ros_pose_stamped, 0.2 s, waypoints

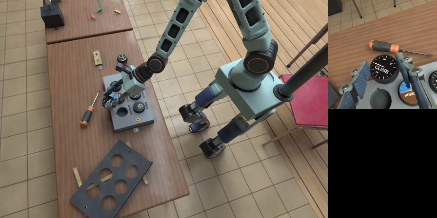R 610 -177 132, 73 -15 -67, -21 -98 0, 53. Base. Camera 630 289 874, -25 -39 -89, -89 45 6
pose: {position: {x: 0.6103, y: -0.1768, z: 0.1318}, orientation: {x: 0.908, y: -0.094, z: 0.407, w: 0.043}}
gripper: {position: 0.0525}
base: {forward: 0.0000, left: 0.0000, turn_left: 0.000}

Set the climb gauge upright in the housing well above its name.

pose: {position: {x: 0.5786, y: -0.1995, z: 0.1316}, orientation: {x: 0.912, y: -0.019, z: 0.409, w: 0.009}}
gripper: {position: 0.0434}
